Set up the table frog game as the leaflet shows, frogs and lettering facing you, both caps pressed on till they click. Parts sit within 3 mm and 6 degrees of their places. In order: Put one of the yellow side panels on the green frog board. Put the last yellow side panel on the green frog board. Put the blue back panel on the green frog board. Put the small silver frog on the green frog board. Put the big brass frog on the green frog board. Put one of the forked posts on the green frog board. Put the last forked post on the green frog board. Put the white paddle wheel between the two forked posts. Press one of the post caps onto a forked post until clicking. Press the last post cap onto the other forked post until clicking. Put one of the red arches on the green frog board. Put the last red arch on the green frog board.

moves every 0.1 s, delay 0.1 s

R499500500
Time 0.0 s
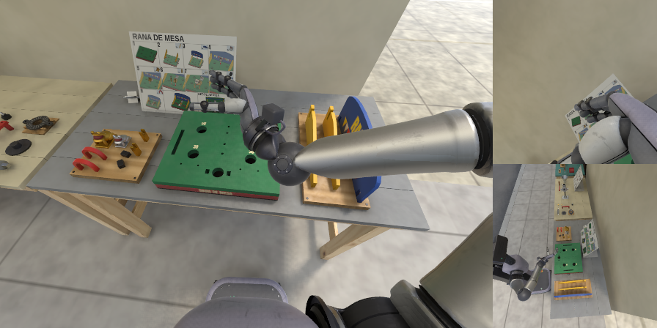C555 R481548325404482523523502597080t513490603i518589604m503590605r489590602e579525271

hold
Ri501500500r500491501
Rm501500500r500464495
Ri502500500m502500500r502446473
Rr502457456
Rr502480460
hold
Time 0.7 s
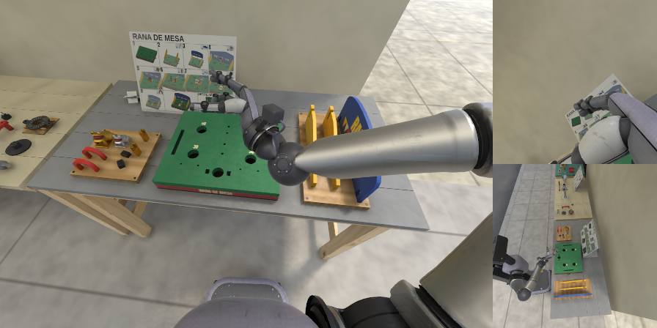C555 R481548325404482523523502597080t513490603i520589604m505590605r491534569e579525271

hold
Rr500500498
B500504500
B501514501
B501528502
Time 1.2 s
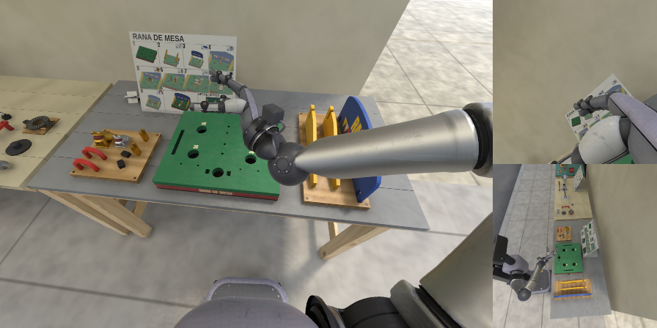C555 R481548325404482523523502597080t513489603i520589604m505590605r491534556e577525272

B502541502
B502551503
B502557504
B502560504
R500499499 B502560503
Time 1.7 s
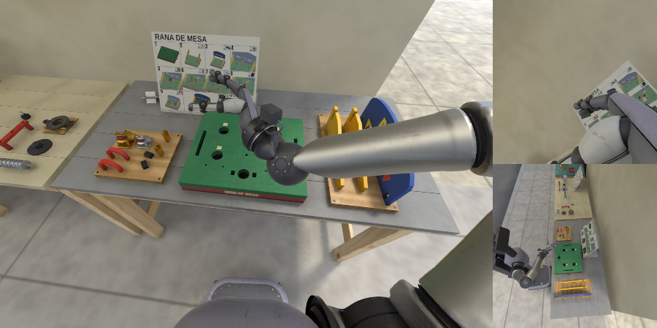C555 R481548325404483523523502597080t513489603i520589604m505590605r491534556e576525272

B502557503
B502550503
B502539503
B501527502
B501513501
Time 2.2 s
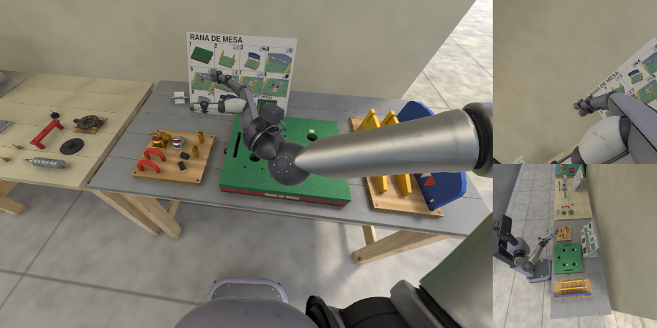C555 R481548325404483523523502597080t513489603i520589604m505590605r491534556e579525271

hold
hold
hold
hold
hold
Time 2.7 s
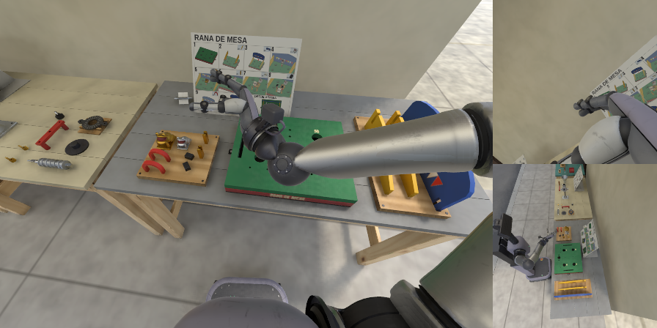C555 R481548325404482523523502597080t513489603i520589604m505590605r491534556e579525271

hold
hold
hold
R501497503500499501500
R505493510501498502500
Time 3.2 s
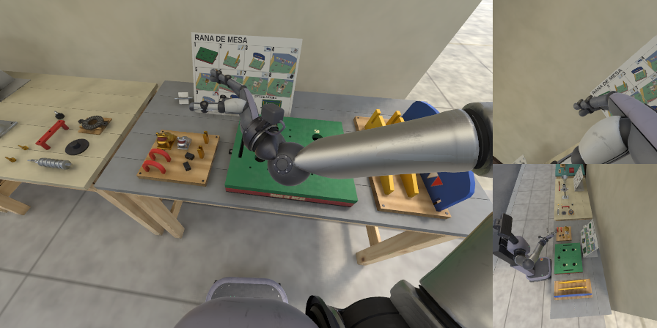C555 R481548325404482523523502597080t513489603i520589604m505590605r491534556e579525271

R514487521502497503500e519519499
R527485533504497504500e528529497
R545488545504498502500e537540492
R567498556504501498500e542548485
R592515565501506492500e544556478
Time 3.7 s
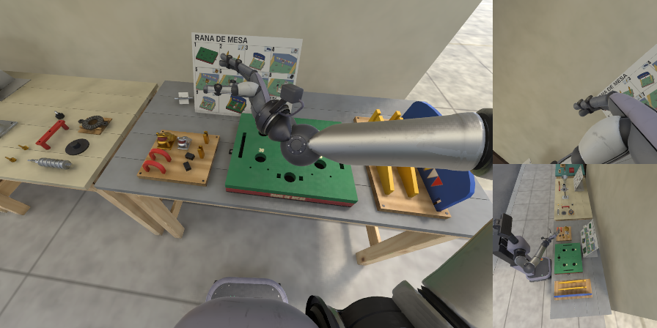C555 R490543336404478519519499598080t513489603i520589604m505590605r491534556e590537270

R618538568496512486500e543558469
R642564563490519480500
R661587550482524476500
R671603529475528474500e527546449
R670608506471529475500e520537449
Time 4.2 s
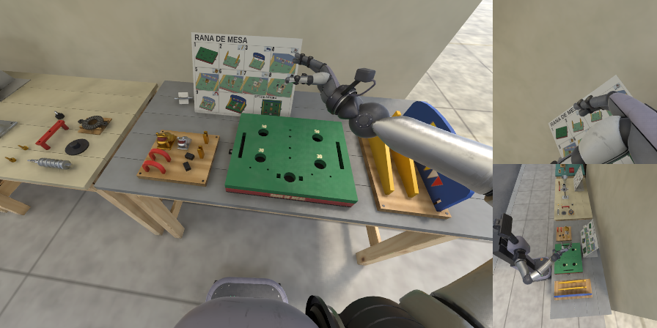C555 R540564361408501539539502592080t513489603i520589604m505590605r491534556e605559255

R657602485470528478500e514528453
R631586474473525482500e508521461
R595562473479519488500
R556537480487512493500
hold
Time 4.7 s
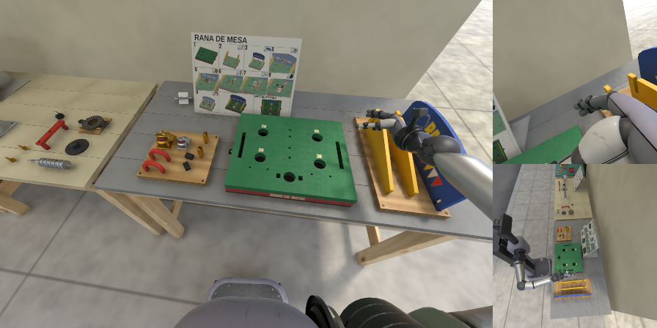C555 R595600357430540559569518570080t513489603i520589604m505590605r491534556e609568240

R508506496497502498500
hold
hold
hold
hold
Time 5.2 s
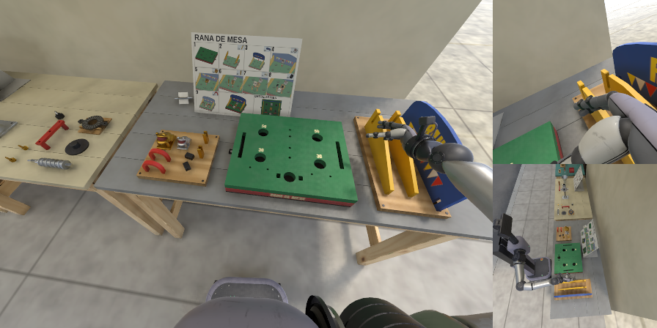C555 R599603356433544559572519567080t513489603i520589604m505590605r491534556e609568240

hold
R498498500
R497498500
R497498500
R497498500
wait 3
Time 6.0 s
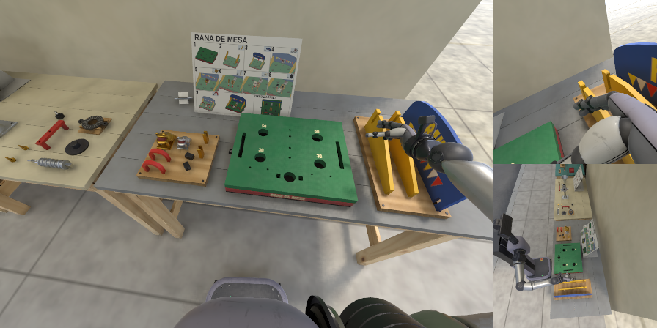C555 R599602356433544559572519567080t513489603i520589604m505590605r491534556e609568240

R500498499499503498500t500504501i500494501m500496500
R502498499497507495500t500512501i500485501m500488500
R505498498495512492500t500511501m500488500
R508497498493516490500t500513500i500489500m500488500
R510497499491519489500t500511500i500489500m500488500
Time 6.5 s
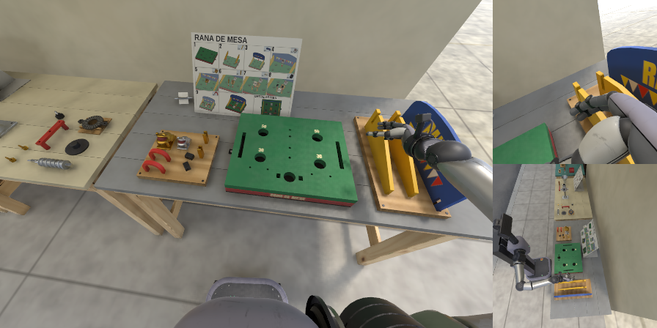C555 R600603355442552563579517559061t513502605i520574605m505577605r491534556e609568239

R511497499491520488500t500512500i500488500m500488500
R512498500490521489500t500513500i500489500m500488500
R512499500490521489500t500511500i500495500m500493500
R511500500489521490500t500503500i500496500m500495500
R511500500488520490500t500503500m500496500
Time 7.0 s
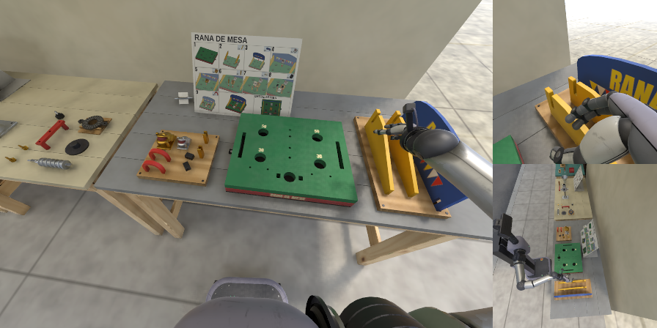C555 R606603355469567567594510533031t513518605i520561606m505562605r491534556e609565244

R511501500487520492500t500504499i500496499m500497499r500500499e495491525
R511502501486520492500t500502500i500499500m500498500
R511505501485520494500
R510506502485520494500i500501500
R510508502486519495500
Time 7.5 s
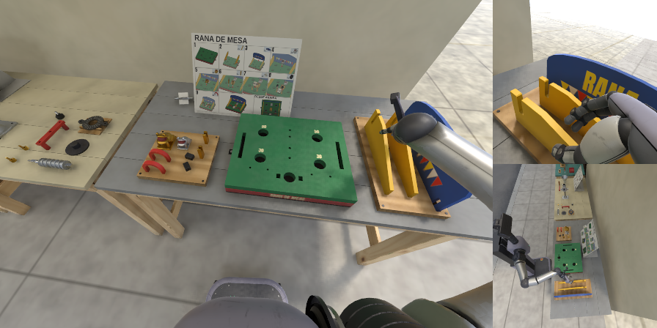C555 R612605355494581558600504505026t513519605i520558605m505559605r491534555e605561255

R509512503487517496500
R507519505490513497500
R505525506
R503526506497504499500
R501523505
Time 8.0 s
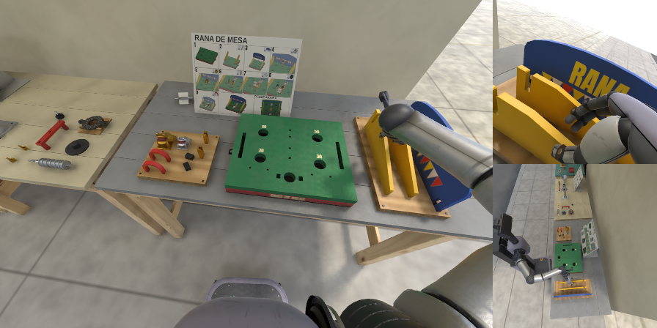C555 R616613357506588547599500488027t513519605i520559605m505559605r491534555e601560266

R499515503
hold
hold
R499500500
hold
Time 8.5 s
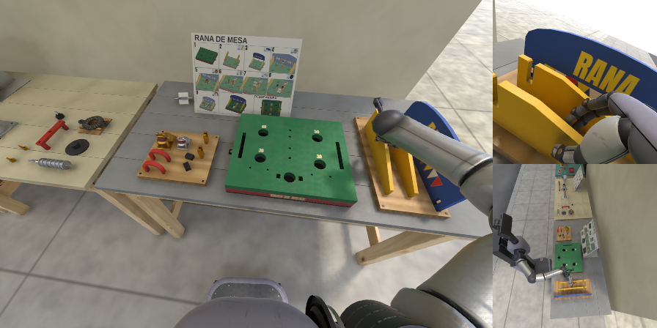C555 R616617358506588547599500487027t513519605i520559605m505559605r491534555e600561267

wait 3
R500499499
hold
hold
Rt500506500i500496500m500495500
hold
Rt500506500i500496500m500495500
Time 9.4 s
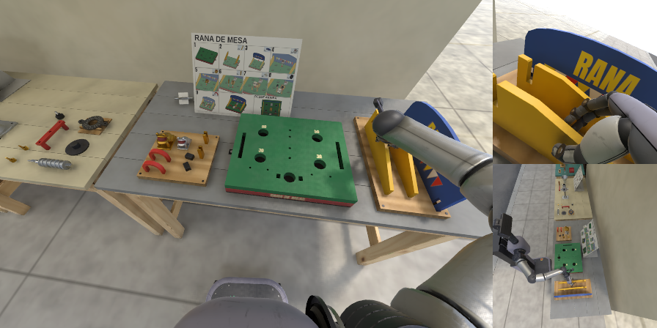C555 R616618358506588547599500487020t513523605i520556605m505555605r491533555e600561267

Rt500505500i500496500m500495500
Rt500505500i500496500m500495500
Rt500505500i500496500m500495500
Rt500505500i500496500m500494500
Rt500500499i500496500m500499499
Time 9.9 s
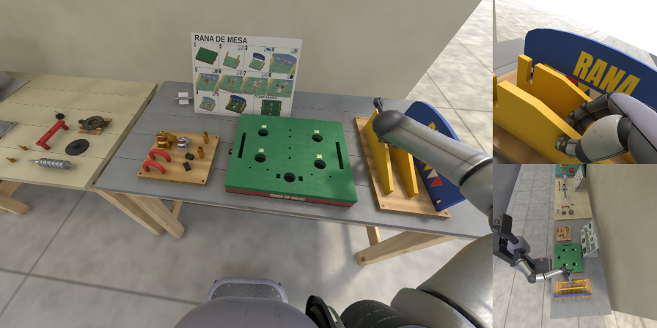C555 R616617358506588547599500487009t513528605i520551605m505550606r491533555e600561267

Rt500500499m500500499
Rt500509497i500499499m500496498
Rt501515496i499497499m500493498r500501498
Rt501518495i499495498m499492497r500500497
Rt501516495m499491496
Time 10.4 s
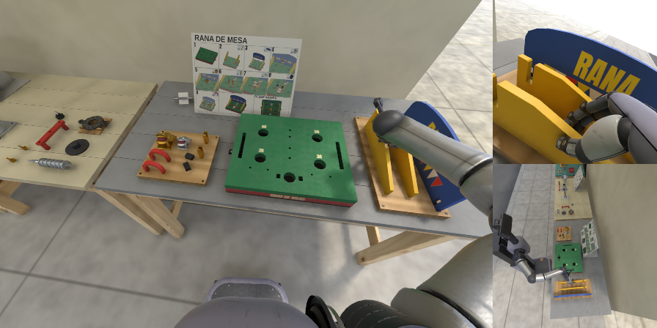C555 R616617358506588547599500487007t513530605i520550605m506550606r491534553e600561267

Rt501514495i499493498r500500498
R499494499r500500498
R499485499r500500498
R497474500
R493466500t502515495r500501498
R481463501
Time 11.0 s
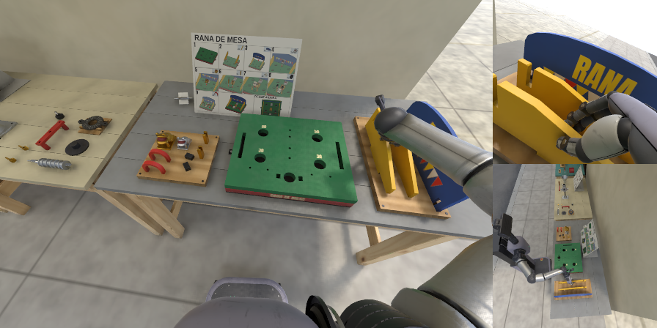C555 R615613358506588547599500487007t513530605i520550606m505549606r491534550e600559267

R463464503499500500500
R447469505r500501498
R436474507e484488521
R431480507498500500500
R429484507
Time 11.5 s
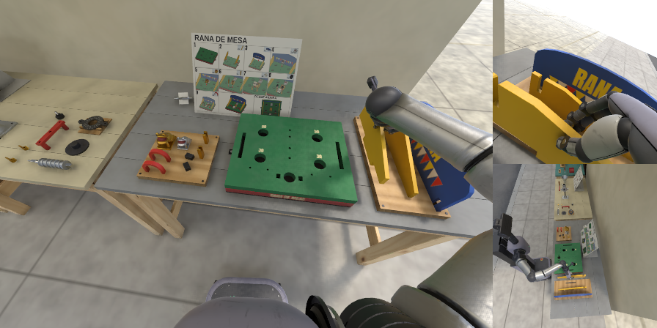C555 R599601360506588546599500487007t513530605i520550606m505549606r491535547e595554272

R428487506
R427488506499501500500e468489531
R426490507e465493532
R426492507498500501500
R427494507
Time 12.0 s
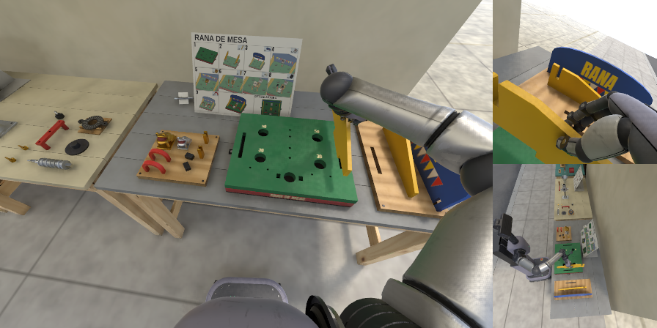C555 R571596362507589544599499487007t513530605i520550606m505549606r491536547e583550284

R427495506
R426496506499500500500e451498528
R426497506499500500500e447501527
R426499506498500501500
R426500506e439498520
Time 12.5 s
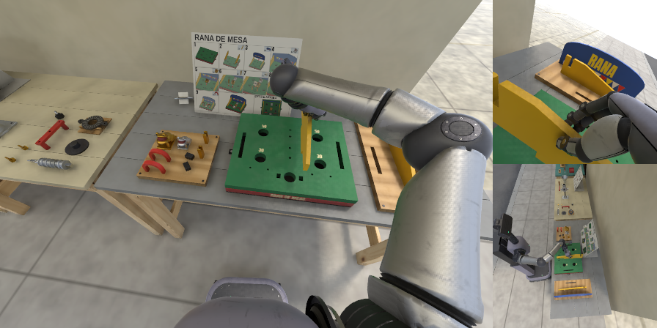C555 R542595365506590543599500487007t513530605i520550606m505549606r491536547e563548295

R426501506
R426502506499500500500
R427505506
R428509506499500500500
R437513505
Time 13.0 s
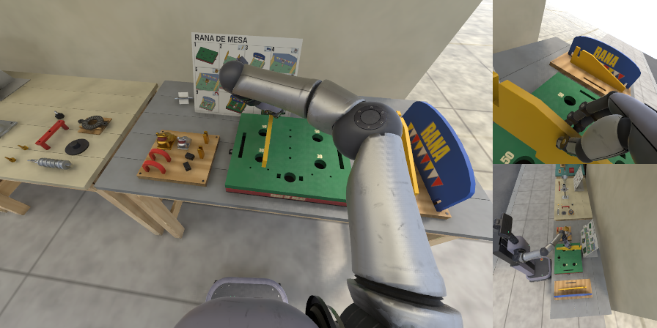C555 R513596368506591540599500486007t513530605i520550606m505549606r491536547e536551300

R450516503
R468514501
R483509500
hold
hold
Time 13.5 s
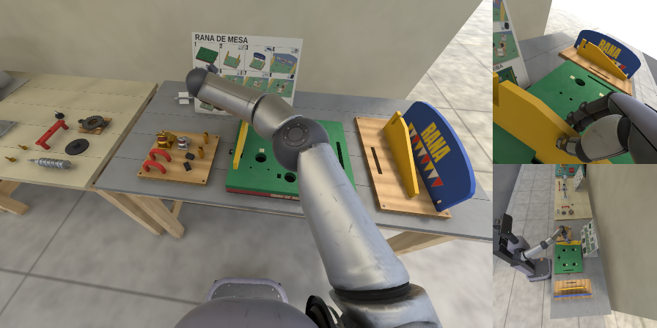C555 R498602369505592540599500486007t513530605i520550606m505549606r491536547e521557298

Rt501514495i498493497r500501499
hold
hold
R500499499
R499500499500499499500
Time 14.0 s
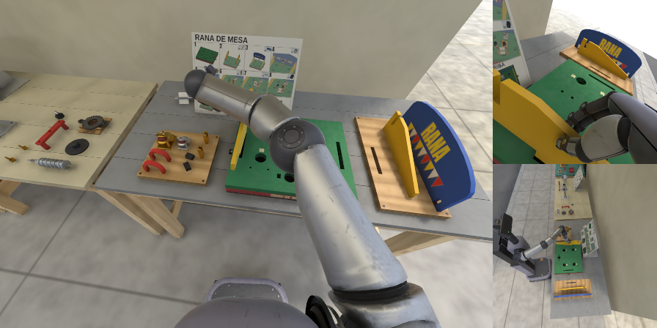C555 R497602369505591540599500487007t513529605i519549605m505549606r491536546e520557298

R499501499
R498502499499498498500
R499502499499498498500
R499502499500497498500
hold
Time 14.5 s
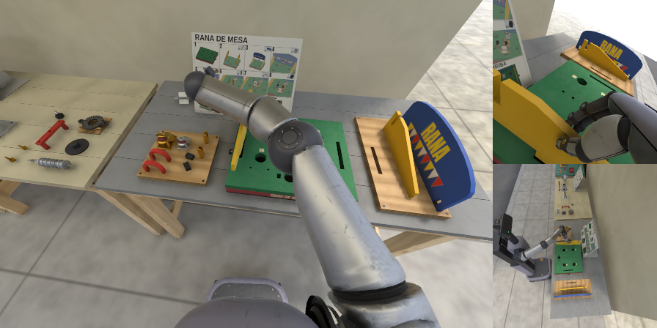C555 R497603369506592539599498489007t513529605i519549605m505549606r491537546e520558298

R500501499
R499501499
R499502499
R499503499
R500503500
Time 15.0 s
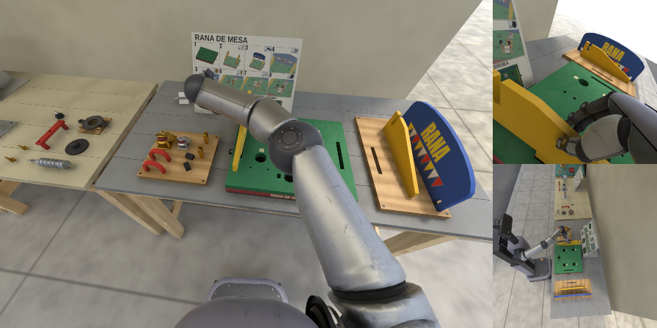C555 R497604370506591540599497490007t513529605i519549605m505549606r491537546e520558298

R500503500
R500503499501500500500e503504501
R499504497503500500500t500514495i500494498m500491495e505503503
R499505496504500499500e507502502
R499506495504500499500
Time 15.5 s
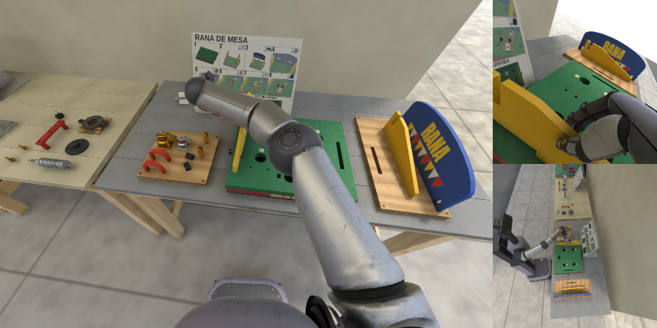C555 R497606370506591541599497490007t513529605i520549605m505548605r491537546e521559299

R500506495504500499500
R500506495504501500500
R500506496503501500500
R499505496
R499503497501500500500
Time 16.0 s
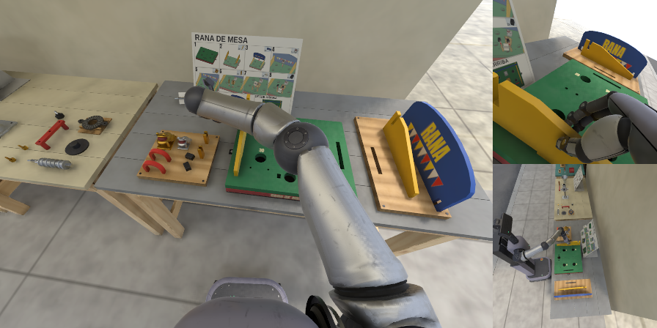C555 R497609368507589546599497489007t513529605i520549605m506548605r491537546e523560299

hold
R500499499501500500500
R500499499
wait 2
Rt500507498i499497499m499495498
R500498499t501500500i500499500m500499500
R500497499t500499500i500502500m500502500
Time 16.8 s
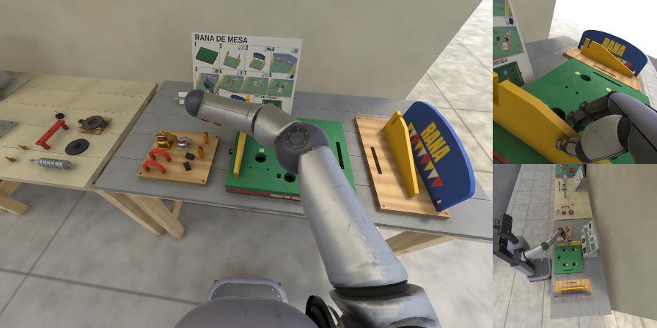C555 R497610368507588547599498489008t513528605i520549605m506549606r491537546e523560300

R500495499t500498500i500503500m500503500
R499486496t500497500i500504500m500504500
R500476493t500493500i500508500m500508500r500499502
R510470491t500493499r500498505
R524471489r500498506
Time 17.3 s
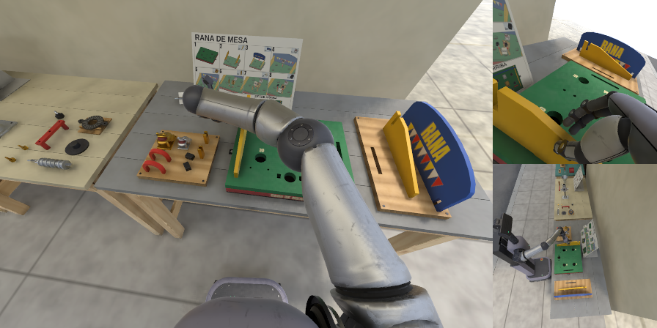C555 R497604367507588547599497489022t513522605i520557605m506557606r491535548e525555299

R543476489r500498505
R559481488t500499500r500499504
R569487488r500500503
R573491487
R574494488
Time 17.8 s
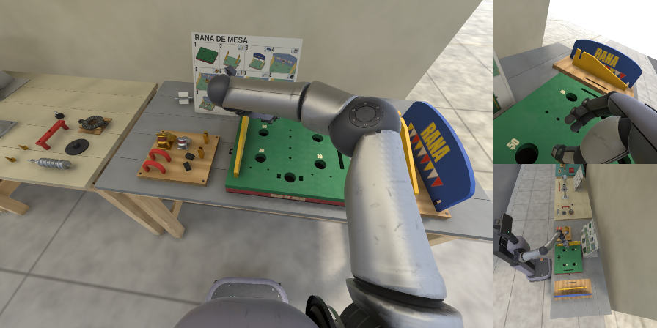C555 R519597363507588547599498490027t513519604i520559605m506559606r491534555e548545298

R574495488499501501500m499501500e564490479
R574497489e560495477
R574498490e558499474
R574500490500501500500e555501471
R574500490e551503469
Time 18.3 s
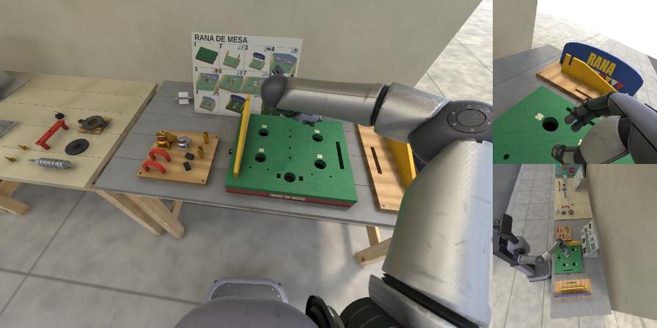C555 R549596360506588547599499489027t513519604i520559605m505559606r491534555e572542289

R574501490e548506467
R574502491e544508466
R574504491e541511465
R574504491500501500500
R574505491
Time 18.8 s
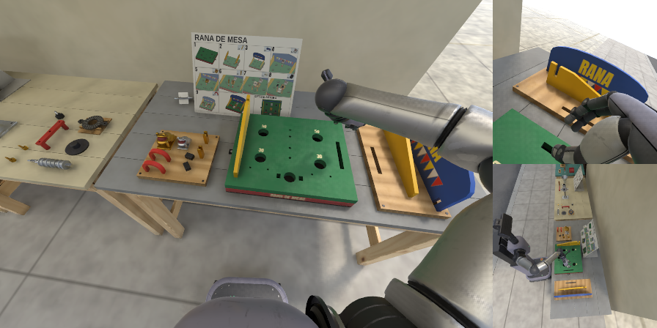C555 R579597357507588547599499488027t513519604i520559605m505559606r491534555e590545275

R574506492500501501500
R574507492
R574509493
R573511493e518517476
R573514494e515519480
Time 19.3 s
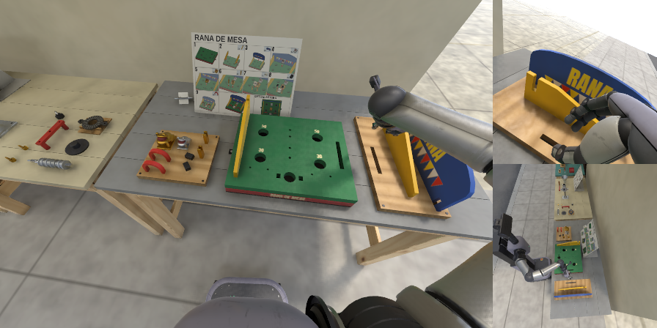C555 R608600354506588547599500487027t513519604i520559605m505559606r491534555e599550264

R570518495
R565523497
R548529501
R530532504
R514531506
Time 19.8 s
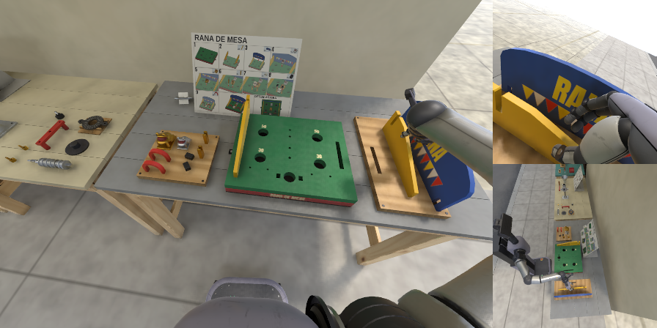C555 R631610354506588546599500487027t513519604i520559605m505559606r491534555e601556262

R506526505
R502517504
hold
R499502500
hold
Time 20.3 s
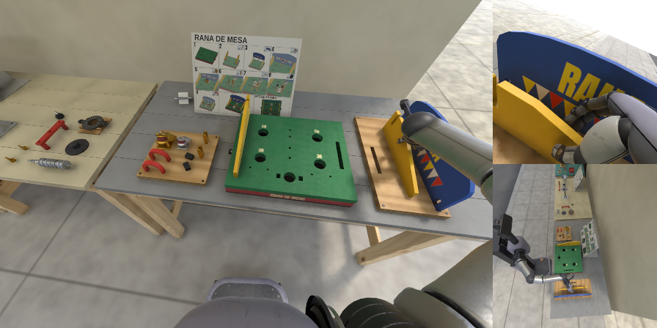C555 R633617356506588547599500487027t513519604i520559605m505559606r491534555e600558265

hold
hold
Rt500505500i500495500m500494500
hold
Rt500505500i500495500m500494499
Rt500504500i500495500m500494499
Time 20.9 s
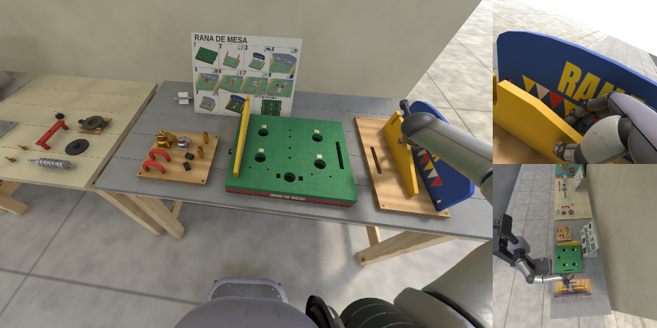C555 R633617356506588547599500487017t513524604i520554605m505554606r491534555e600558265

Rt500504500i500495500m500495500
Rt500504500i500495500m500496500
Rt500504500i500495500m500495500
Rt500499500i500495500m501500500
Rt500504499i499498499m500499499
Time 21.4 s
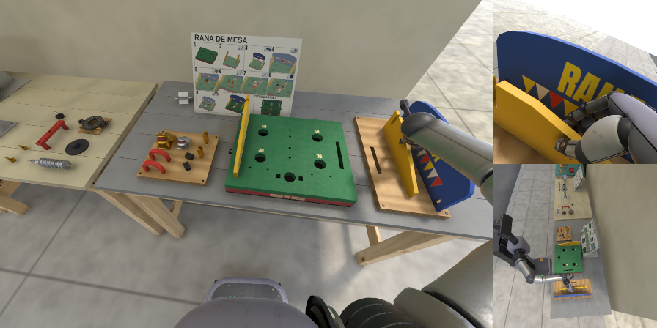C555 R633617356506588547599500487009t513526605i521548606m505549606r491534555e600558265

Rt501510497i499497498m500497498r500500499
Rt501516495i498496498m499494497r500500497
Rt501514495i499494498
Rm500493497
Rt501512496i499493497r500500498
R499494500r500500498
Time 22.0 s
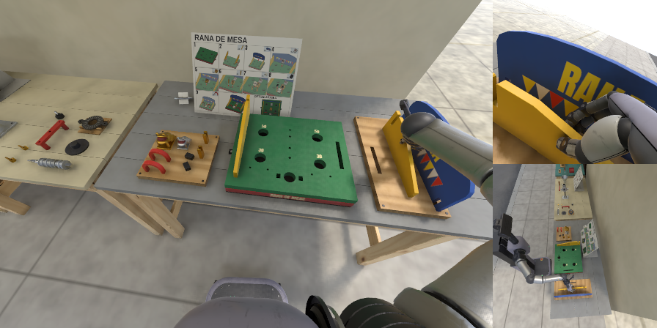C555 R633617356506588547599500487007t513529604i520549605m506549605r491534552e600558265

R499485500r500500498
R497475500
R493467499500500501500t501513496i499494498r500501498
R480464500499500501500
R462466502
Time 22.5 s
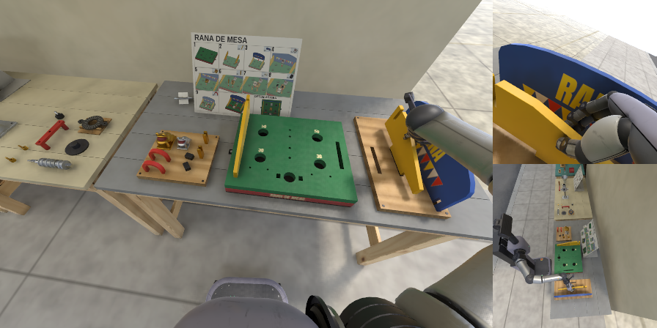C555 R631609356506588546599500487007t513528604i520548605m506548605r491535549e601555264

R446471503498500500500r500501498e495488504
R435477504497500500500e491488511
R430483504497501500500
R427487504497501501500
R426492504497500501500
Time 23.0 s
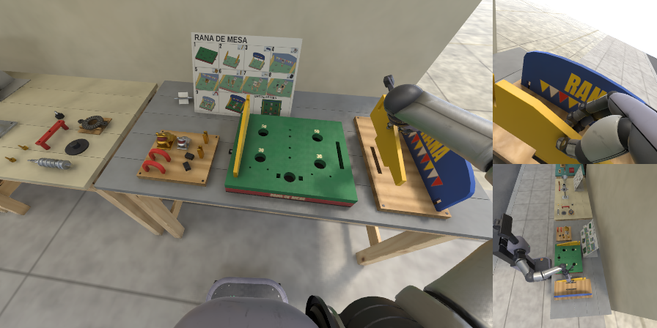C555 R607600357506590543599500487007t513528604i520548605m506549605r491536547e597550268

R426496504496500501500
R434502504e477492526
R446507503497500500500e481499523
R464509501e487501516
R480506500
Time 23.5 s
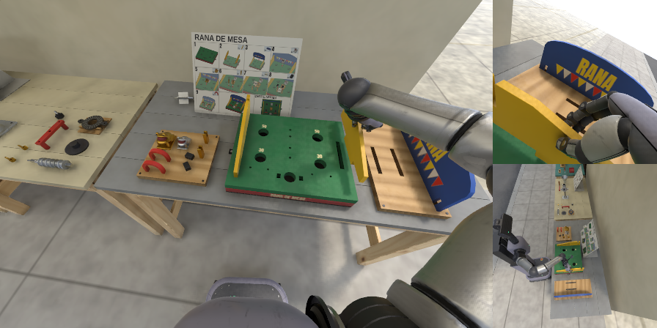C555 R584602359505592540599500486007t513528604i520548605m506549605r491536547e589547277

hold
R496500499
hold
hold
hold
R499499499
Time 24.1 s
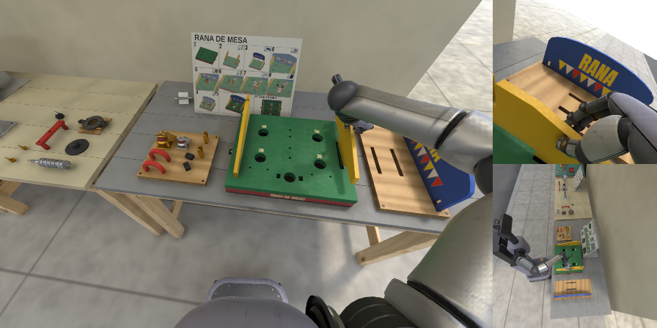C555 R581603359505592539599500487007t513528604i520548605m506549605r491536547e588547278

R498500499499500501500
R498501499498500501500
R497502500
R497502500498500500500
R498502499
R499502499
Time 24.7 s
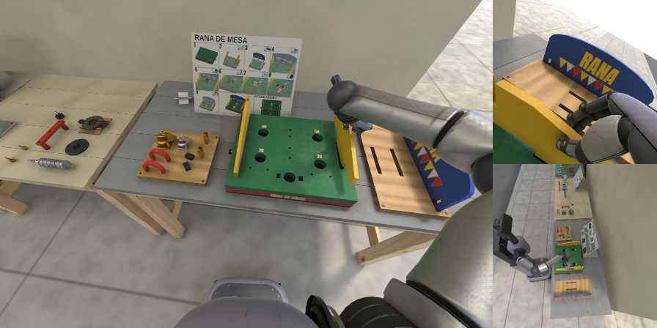C555 R581604359504593537599501487007t513528604i520548605m506549605r491536547e587547279

R499502499
R499503500
R499503501
R499503500501500500500t502513496m499493497
R499503499502501500500
